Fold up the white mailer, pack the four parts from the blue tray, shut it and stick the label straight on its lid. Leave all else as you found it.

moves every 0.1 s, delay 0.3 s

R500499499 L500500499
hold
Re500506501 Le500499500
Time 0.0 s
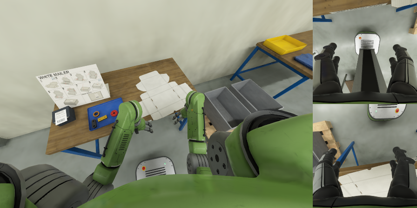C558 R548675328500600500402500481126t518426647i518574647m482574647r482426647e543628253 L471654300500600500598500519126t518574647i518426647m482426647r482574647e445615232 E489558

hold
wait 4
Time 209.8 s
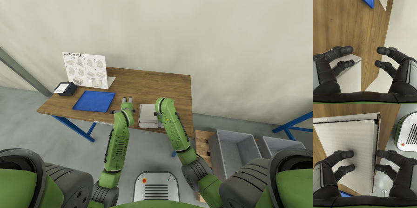C552 R507660340500597523499523403045t519470630i518531631m482531631r482468631e537626262 L452641357483559579496419559047t518532631i518469630m482468631r482531631e446633237 E500552

Rt500498501 L524509496517509502500i500505500m500505500r500495500
R500492498 L519508496514507502500t500496500i500505500m500505500r500495500
R500472498 L510505497507504501500t500498500i500504500m500504500r500496500
R510461501501500500500t499501500i500500501m500500501r500499502 L503501499t500498500
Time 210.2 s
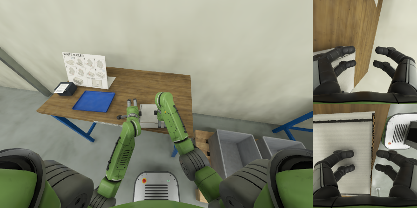C552 R507664339500600505499505400045t519471630i518531631m482532631r482468630e536623268 L461642357487543589493410542039t518528631i518473631m482473631r482527630e443636231 E500552

R528470503503500500500t499507497i500491498m500491498r500509499e510479494 Lt500497500e500499500
R543482504504500500500t500501499i500498500m500498500r500502500 Lt500498499i500506498m500506498r500494498
R549487504504500500500t500504500i500495500m500495500r500503499 Lt500499500i500501500m500501500r500499500
R549488505504500500500t500504501i500496501m500496501r500505500 Lr500501500
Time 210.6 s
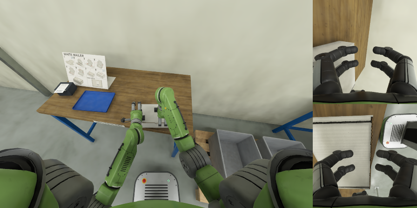C552 R510653339500600504499504400046t519469631i518531631m482532631r482468631e537616268 L466644356492532595497405531029t518523631i518478630m482478631r482522630e441637227 E500552

R548488505504500499500m500495500r500505500 Li500498501
R547488505504500499500t500508500i500495500m500495500r500510500
R547488505504500499500t500508500i500495500m500495500r500505500e511499498 Lm500499500
R547487505504500499500t500508500i500490500m500490500r500509500e510500501 Li500499500
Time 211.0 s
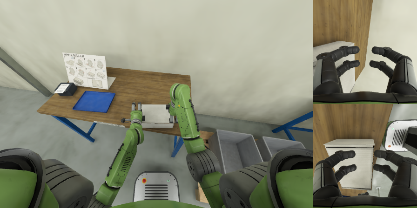C552 R526650341499600510499510400035t518474631i518526631m482526631r482473631e542615265 L466644356492531595497405531025t518521631i518480630m482480630r482520630e440638227 E500552

R548488505504501499500t500507500i500495500m500495500r500505500e511499502
R548487505504501499500t500500499i500495500m500495500r500505500e511497503
R548487505504500499500t500501500i500495500m500495500r500505500
R537490503504500499500t500501500i500495500m500495500r500505500
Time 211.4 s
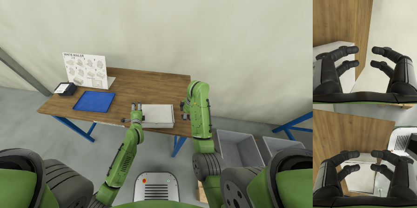C552 R546644344499599515499515401019t518483631i518519631m482519631r482481631e546614264 L466644356492532595497405532026t518521631i518479630m482479631r482521630e441638227 E500552

R519495501t500503500i500495500m500495500r500505500
Rt500504500i500495500m500495500r500505500
Rt500504500i500495500m500495500r500505500
Rt500504500i500495500m500495500r500505500
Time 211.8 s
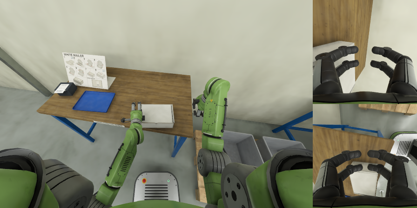C552 R565640346500598521499521402009t518487631i518512631m482512631r482489631e551613266 L466644356492532595497405532027t518521631i518479631m482479631r482521630e440638227 E500552

Rt500504500i500496500m500496500r500504500
Rt500504500
R500499498t500501499i500497498m500496498r500504498
R499499497t500502498i500495497m500494497r500505497 L499500499
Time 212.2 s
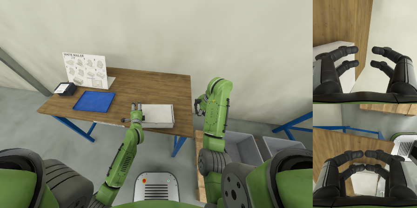C552 R566639346500598521499521402000t518491631i518506631m482507631r482493631e551613266 L466644356492532595497405531027t518521631i518479631m482479631r482521630e440638227 E500552

hold
Rr500505497
hold
hold
